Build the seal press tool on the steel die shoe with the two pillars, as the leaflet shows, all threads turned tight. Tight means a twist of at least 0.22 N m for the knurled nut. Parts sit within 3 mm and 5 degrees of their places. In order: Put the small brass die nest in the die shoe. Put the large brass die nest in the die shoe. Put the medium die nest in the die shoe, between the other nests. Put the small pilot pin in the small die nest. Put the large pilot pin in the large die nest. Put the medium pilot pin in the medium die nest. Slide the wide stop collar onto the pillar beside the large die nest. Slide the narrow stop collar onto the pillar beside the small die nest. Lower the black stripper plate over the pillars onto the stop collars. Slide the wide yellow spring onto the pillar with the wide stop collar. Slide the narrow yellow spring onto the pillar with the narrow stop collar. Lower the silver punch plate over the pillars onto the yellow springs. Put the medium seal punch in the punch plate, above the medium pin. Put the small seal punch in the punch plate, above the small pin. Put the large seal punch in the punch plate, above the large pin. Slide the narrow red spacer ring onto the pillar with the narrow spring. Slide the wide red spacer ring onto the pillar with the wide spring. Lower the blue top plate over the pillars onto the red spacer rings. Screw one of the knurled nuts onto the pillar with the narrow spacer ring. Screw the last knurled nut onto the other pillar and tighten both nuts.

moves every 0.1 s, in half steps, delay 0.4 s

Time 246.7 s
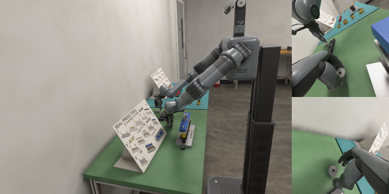C518 R515666655501600500462500592051t517513624i527581625m506581625r487540566e607583651 L531673581499600499511499401027t517474623i526430624m506430624r487459560e558575487

L501448496500502500500
L504434489r500499499
L506424475500502500500
L509418459500504500500e495438444
L513420441e500426437
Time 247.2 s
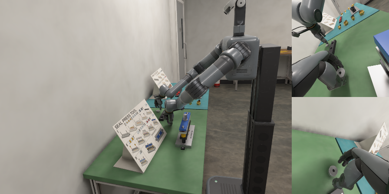C518 R515666655501600500462501592051t517513624i527581625m506581625r487540566e607583651 L531666580499600499510499401027t517474623i526430624m506430624r487458557e557572484

L515428429498504499500e509424434
L518436420
L518442411501504498500
L520452406501504498500
L519458403
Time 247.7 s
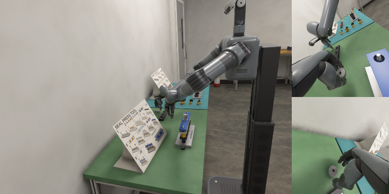C518 R515666655501600500462501592051t517513624i527581625m506581625r487540566e607583651 L534646568499600499508499400027t517474623i526430624m506430624r486458556e557556468

L521468402499504497500
L522474400
L520480399498504499500
L520488401
L518498411
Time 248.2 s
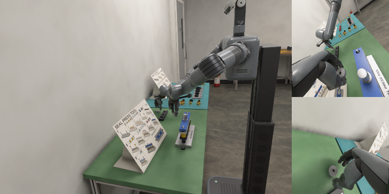C518 R515666654501600500462501592051t517513624i527581625m506581625r487540566e607583651 L539633543499600500505500400027t517474623i526430624m506430624r486458556e569537450

L516508425499502497500
L507516452
L501520477500502500500
L501518492500502500500
L500512494
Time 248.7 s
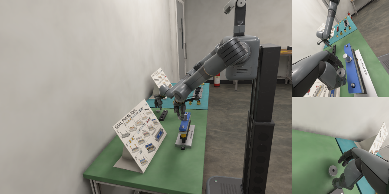C518 R515666654501600500462500592051t517513624i527581625m506581625r487540566e607583651 L544631519499600499503499400027t517474623i526430624m506430624r486458556e584525442

L501506496
L503502499
hold
hold
hold
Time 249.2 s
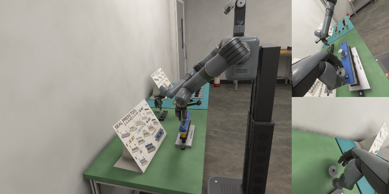C518 R515666655501600500462501592051t517513624i527581625m506581625r487540566e607583651 L544635515499600499502499400027t517474623i526430624m506430624r486458556e584526441

R489510496499500502500 L502506501501500496500
R481520494 L503514499504500495500
R485530495 L501518498
R494532498t500504500i500497500m500497500 L498516499
R500522500t500510500i499491500m500491500 L500514500
R502510501t500512500i499488500m500487500 L502512501500506500500
